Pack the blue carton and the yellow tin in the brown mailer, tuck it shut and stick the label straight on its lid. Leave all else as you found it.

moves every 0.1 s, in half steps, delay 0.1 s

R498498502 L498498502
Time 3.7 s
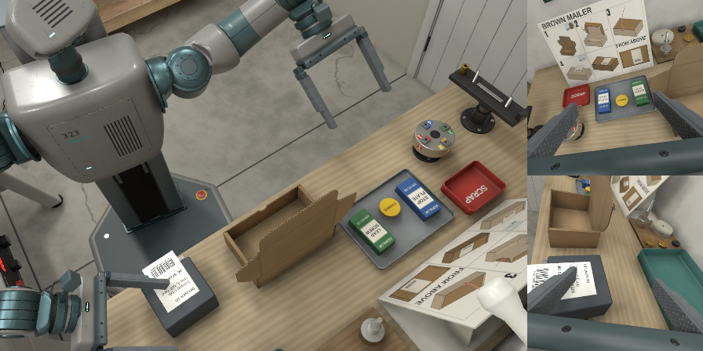C557 R452718303581558512526484405128e317649295 L547678396550567445418515445128e532670507

B496501501
B486505504
B472510508
B459515512
B449518515
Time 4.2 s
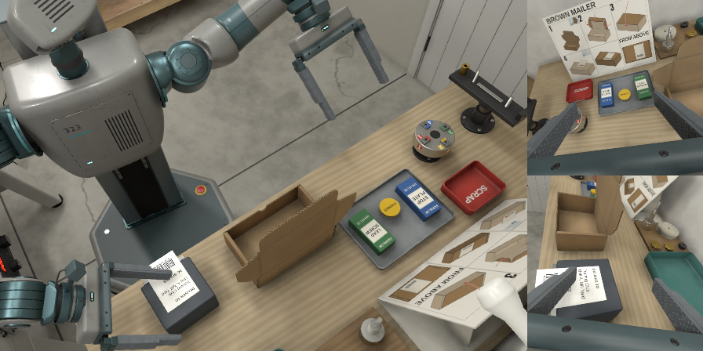C557 R453718311581558514527484405128e318648300 L546678406550568446419516443128e530670514

B443520517
B442521518
B444520517
B450518515
B459514512
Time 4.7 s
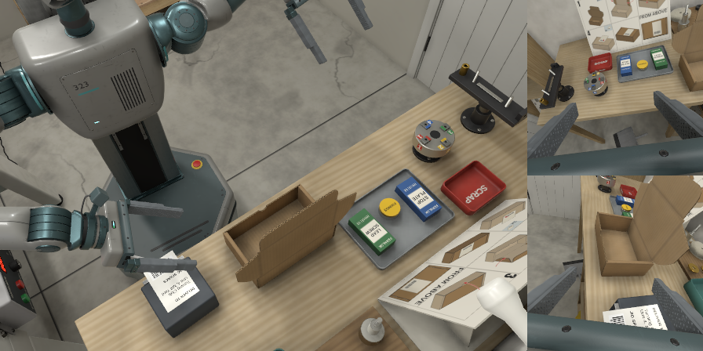C557 R456717344580558518533484407128e322648326 L544678444553567449422515439128e522670552

B471510509
B485505505
hold
hold
hold
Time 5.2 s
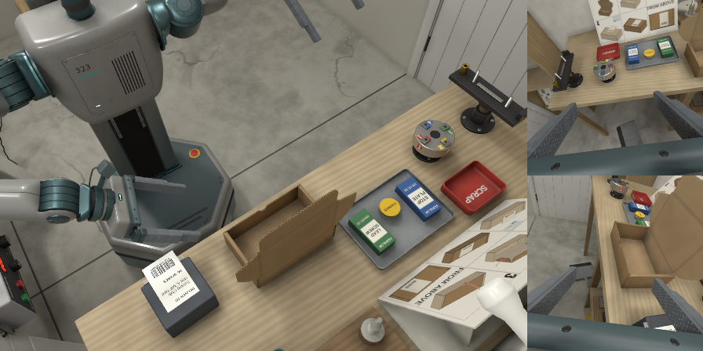C557 R456718359579558520535484408128e323649338 L542678461555567450424515437128e517670569

hold
hold
hold
hold
hold
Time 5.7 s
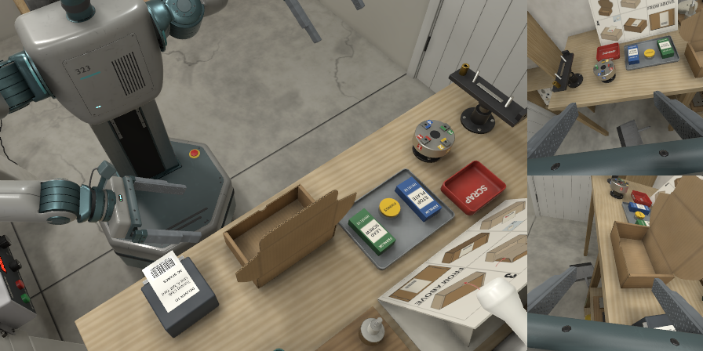C557 R456718359579558520535484408128e324648338 L542678461555567450424515437128e517670569

hold
hold
R505494484497498506460 L512496479492500497500
R515490465497496514460 L528496454482498494500
R521486448496494520460 L551496422471498489500
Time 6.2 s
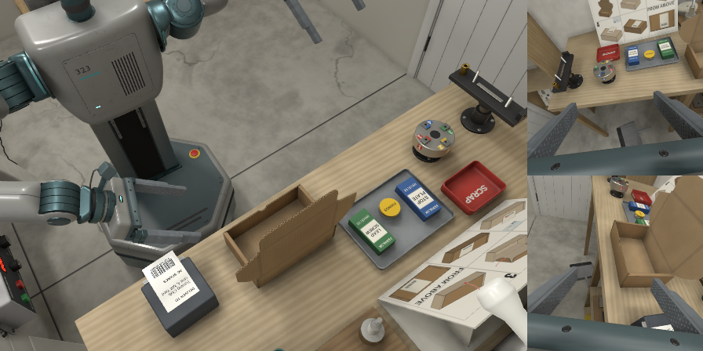C557 R457717358578559520535484408108e324649337 L543678460555566449424515437128e517670569

R522486440496492522460 L567492402461498486500
R520482438496492522460 L570484398456500482500
R516482435496492522481 L567476402452502479500
R516480433496492522500 L560468413450504477500
R514482433494492522500 L553462423450506477500
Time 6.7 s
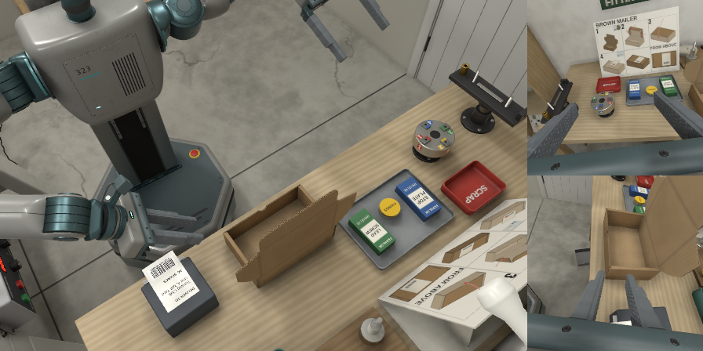C557 R461715345568570522542487410035e330654334 L556676441561546435425505434128e524677563

R516484433494492524500 L547456432452510475500
R518484433494492524500 L542454440454512476500
R522486434494492524500e586490508 L535450447454516476500
R524484436494492524500e593490511 L530448455456520476500
R528484436494494524500e601490515 L524446460456522476500
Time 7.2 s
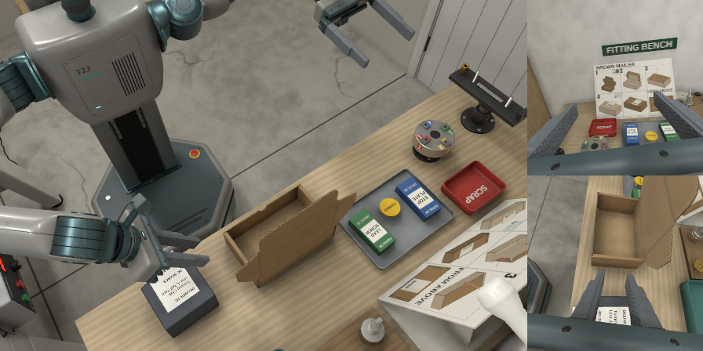C557 R465712332554581523549492413035e343654334 L565668428560514421421495439128e524680563

R530484439494494524500e609494518 L519448466460526476500
R535484443494494524500 L515452467462530476500
R537486445494492524500 L513458467468534479500
R539486453494492522500 L509470465474538481500
R536488459496494518500 L508482461481540486500
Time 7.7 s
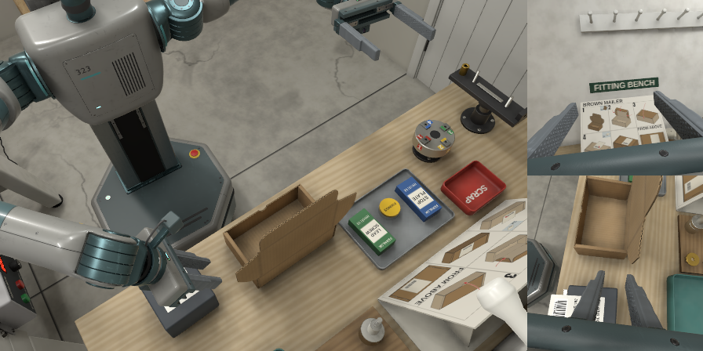C557 R472709320540589523555497416035e364653337 L570659421544484412410494456128e525686563

R527490472497496514500 L506502452493542491500
L507524442504544496500
R505496494 L508538438514540499500
L508546440520534504500
L507552444526526506460
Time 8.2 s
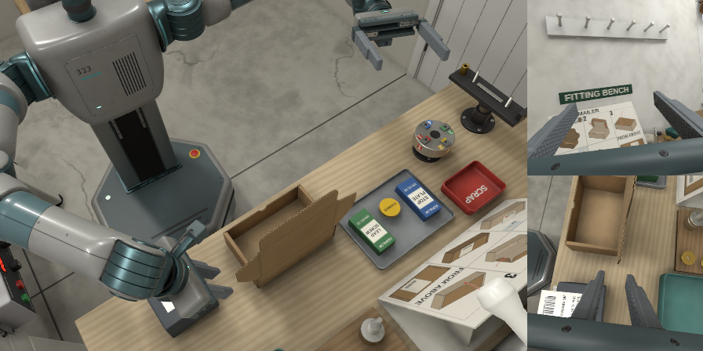C557 R476708316532592523557501418035e380655342 L572661411517481403401497483128e531692556

L511562445531522511460
L516576441537518514460
L520586438543514516480
L522592436547510516500
L522592438549506517500
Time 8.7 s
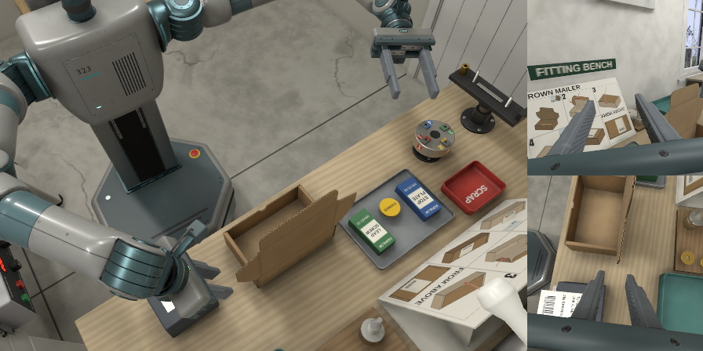C557 R476708316532592522557500418035e380655342 L575675399503504400400491497068e538693543

Re508506501 L522590442551502515500e537500405
L521588446551498515500
L521584450551496513500
L520582456551492513500
L520578460551488511500
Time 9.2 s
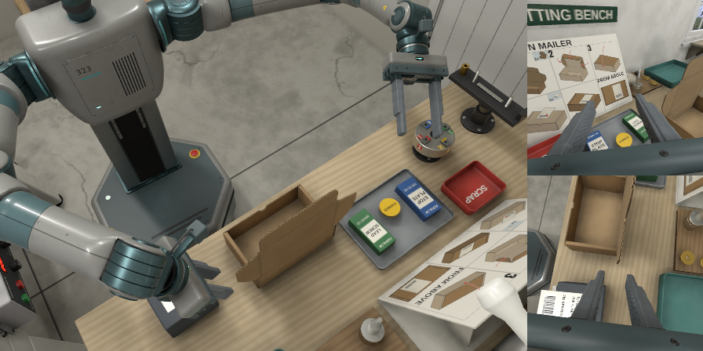C557 R476708316532592522557500418035e380655342 L579691389499533406402483495068e544694526

L517574465549484511500
L517568471549482509500
L516562477548480506500
L516558481548478504500
L515552487548476502500
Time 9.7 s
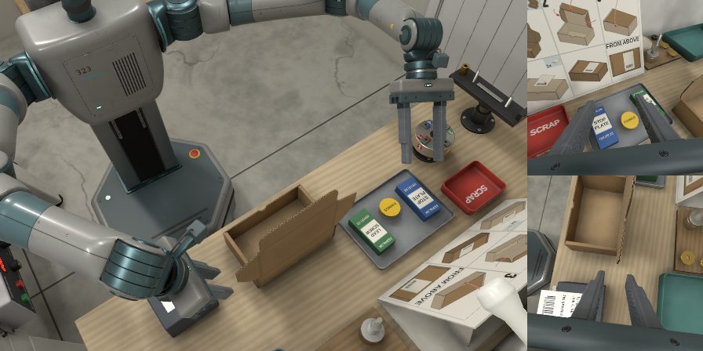C557 R476708316532592522557500418035e380655342 L583706382503562422404480480068e548691509

L515548493546474500500
L514540499544472498500
L514536503545470496500e496464417
L511530507541470494500e493462423
L507524509539472494500e491464427
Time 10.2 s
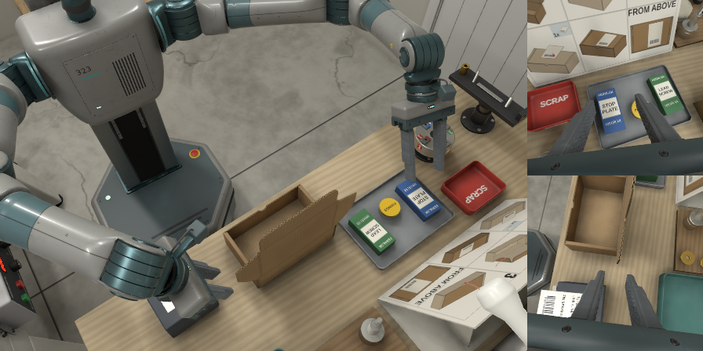C557 R476708316532592522557500418035e380655342 L586716380514583446409489459068e548685493

L505516509529478495500e491476443
Le496490457
L500502504
hold
L498500502
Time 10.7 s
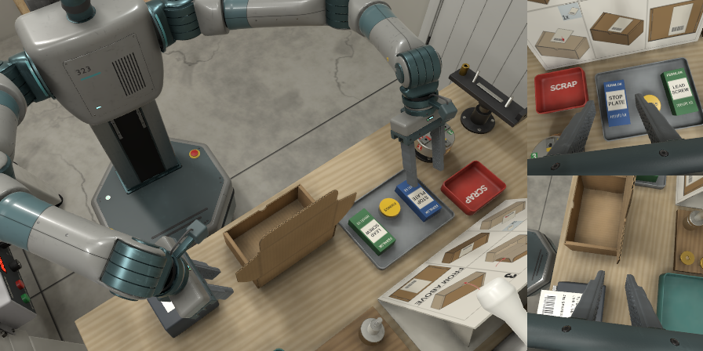C557 R476708316532592522557500418035e380654342 L588720381523590464416500446068e547680484

hold
hold
R496498500
hold
L494494501
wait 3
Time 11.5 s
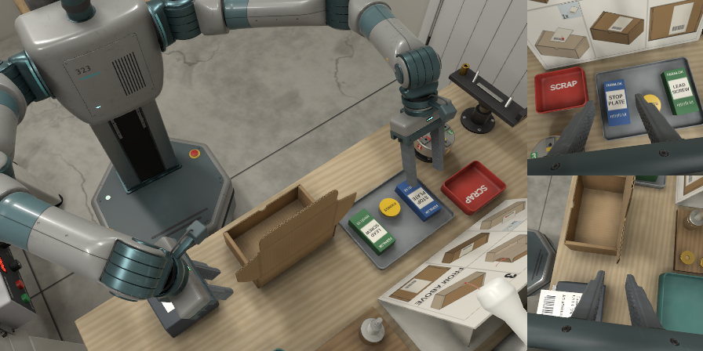C557 R476708315532592522557500418035e380654342 L588720381523590464416500446068e547681484

hold
L500518496500500500493
L503540492
L505568488502500500500
L507582487
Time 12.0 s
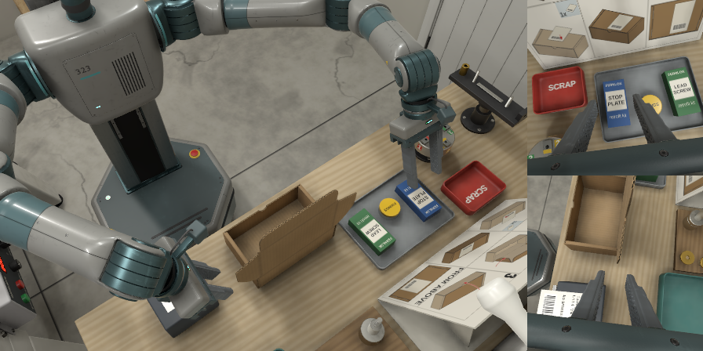C557 R476708315532592522557500418035e380654342 L588723380523590464416500446061e547682484

L507586489
L503580494
L500564498
L498548500
L498528502
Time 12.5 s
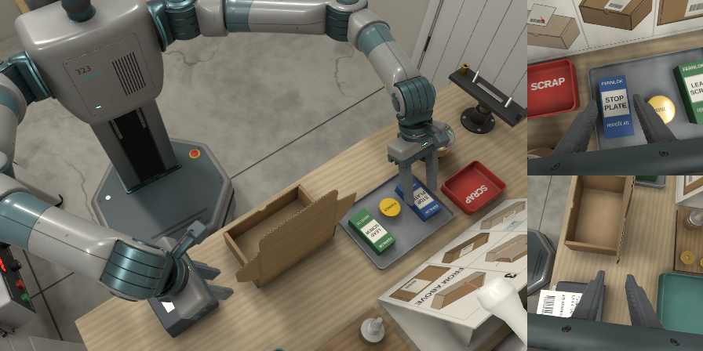C557 R476708315532592522557500418035e380654342 L589739379523591465416500446061e547688483

hold
hold
hold
L496498502500498500460
L496498500500498500460
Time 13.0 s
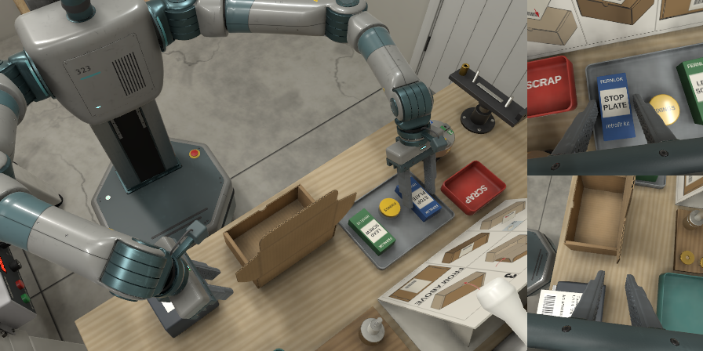C557 R476708315532592522557500418035e380654342 L589742379523591465416500446056e548690483

L496498500500500500490
L498498500500500500490
L498498500500500500490
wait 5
L496474504
L493446505
L491412507
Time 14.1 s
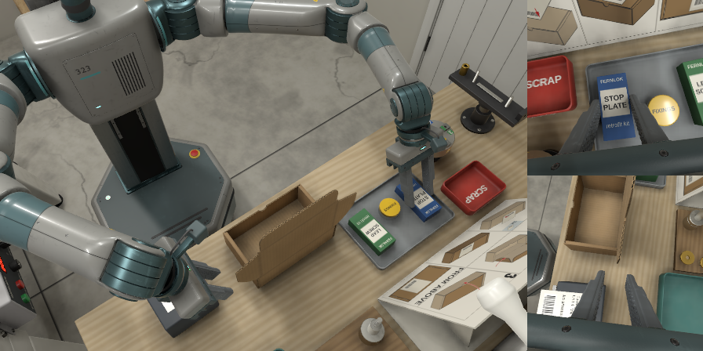C557 R476708315532592522557500418035e380654342 L589742379523591465416500446049e548690483

L483392508e495450493
L459390510e496454498
L430402514e497458508
L398430517e498470520
L374458518500498500500
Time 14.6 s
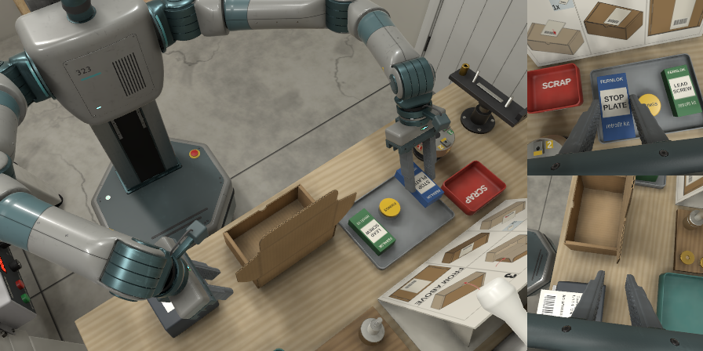C557 R476708315532592522557500418035e380654342 L585724380523591465416500445049e547682484

L358478519
L352488518
L350492514
L349496506502500502500
L348496490
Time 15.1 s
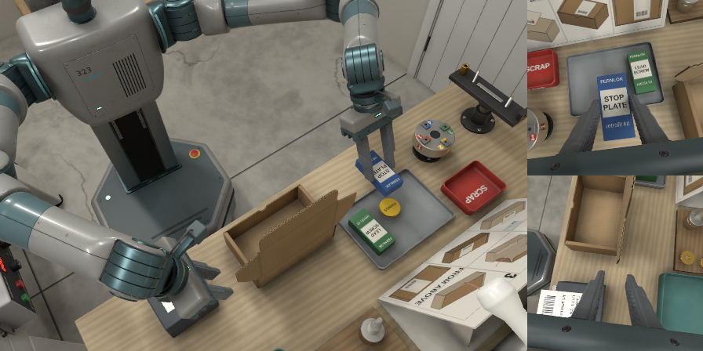C557 R476708315532592522557500418035e380655342 L559718384524590465417500445049e547679490

L350498474502498502500
L356498454e488480416
L363498439e481476400
L370498426500498500500e473474383
L373500418e467478378
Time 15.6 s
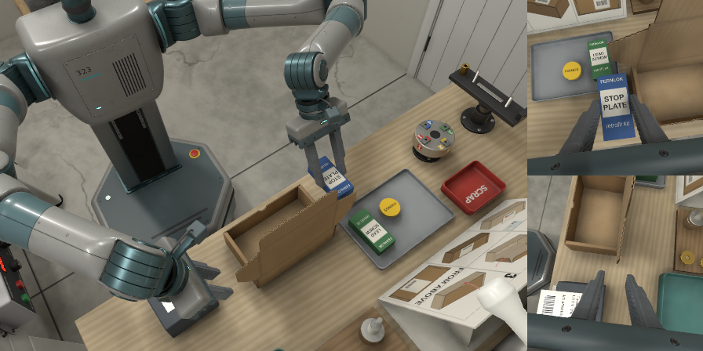C557 R476708315532592522557500418035e380655342 L532718378524591466417500444049e545676479

L375500414e458478372
L378500412
L384502409500498500500
L396504408
L420510414
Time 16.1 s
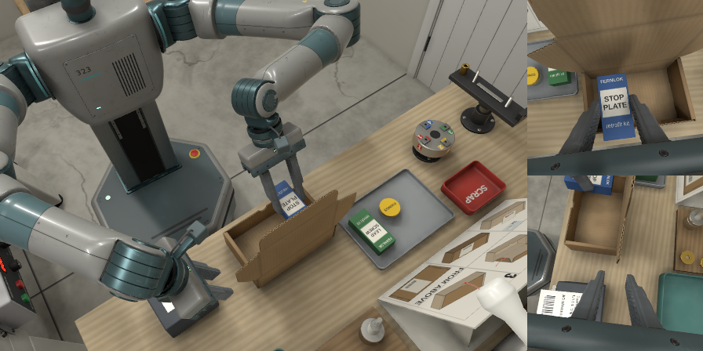C557 R476708315532592522557500418035e380655342 L510719364524591466418501443049e537671455

L447512427498500500500
L472510451
L488504475
hold
hold
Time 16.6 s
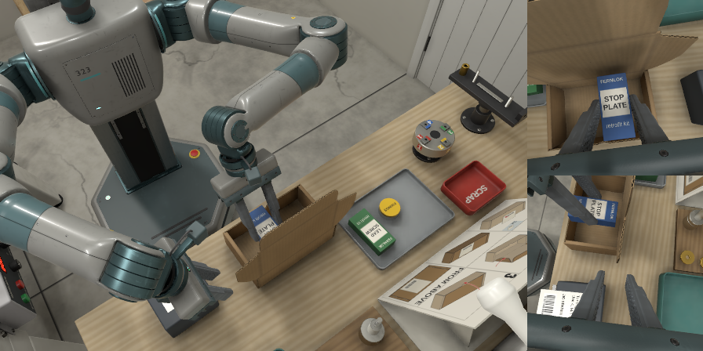C557 R476708315532592522557500418035e380655342 L498721349525591466418501442049e530672440

hold
L498520498
L500542496
L500570496
L500582498498500500500
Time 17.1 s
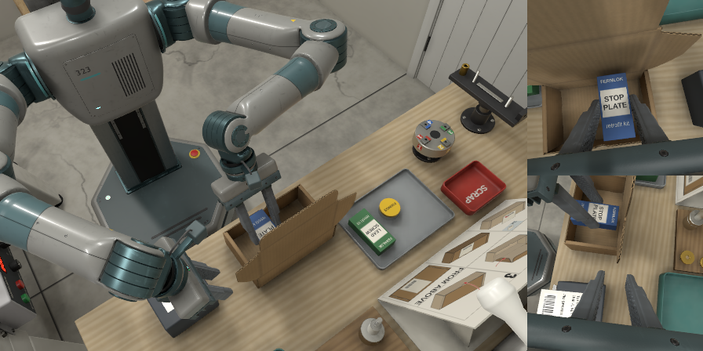C557 R476708315532592522557500418035e380655342 L498725348524591466418500442049e530673440

L500584500
L500574502e506542499
L498558502e504532498
L498540502
L498522502
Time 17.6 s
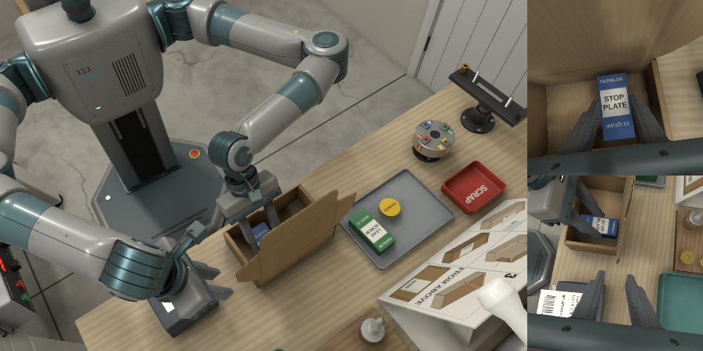C557 R476708315532592522557500418035e380655342 L498740347524591465418500442049e531681440

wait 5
L500498502
hold
hold
L500500502500500500515
hold
